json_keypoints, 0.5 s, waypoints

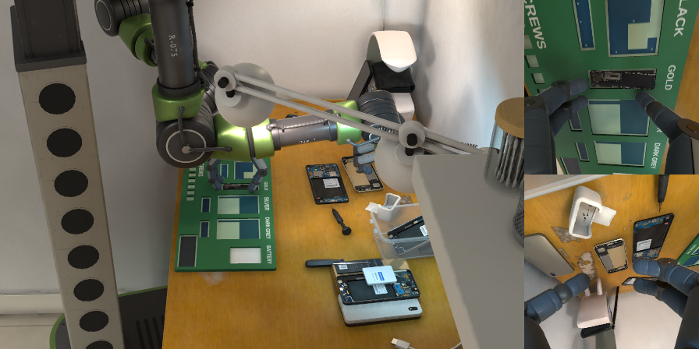R 497 -173 101, 1 54 -84, -97 22 13, 44, tips 0 -31 129, 12 29 131, -12 30 131. L 220 -45 28, -8 3 -100, 92 -39 -9, 55, tips 0 37 146, 12 -35 146, -12 -35 147. Base. Camera -116 -1398 1054, 23 78 -58, 96 -28 0
{"right": {"points": [495.8, -238.4, 202.2, 527.7, -180.5, 97.1, 466.3, -166.3, 105.5], "thumb": [0.0, -31.0, 129.5], "index": [11.5, 29.5, 130.7], "middle": [-11.5, 30.0, 130.6]}, "left": {"points": [229.9, -48.5, 147.1, 254.3, -59.3, 24.2, 185.7, -29.9, 30.9], "thumb": [0.0, 36.7, 145.5], "index": [11.5, -35.4, 146.4], "middle": [-11.5, -35.2, 146.8]}, "base": [0.0, 0.0, 0.000]}

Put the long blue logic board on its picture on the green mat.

{"right": {"points": [496.0, -238.5, 202.0, 528.0, -180.6, 97.0, 466.4, -166.3, 105.4], "thumb": [0.0, -30.7, 129.2], "index": [11.5, 30.0, 130.1], "middle": [-11.5, 29.9, 130.0]}, "left": {"points": [231.8, -40.6, 147.4, 256.3, -51.5, 24.5, 187.4, -22.0, 31.2], "thumb": [0.0, 37.1, 145.4], "index": [11.5, -35.6, 146.3], "middle": [-11.5, -35.1, 146.9]}, "base": [-0.1, 0.0, 0.000]}
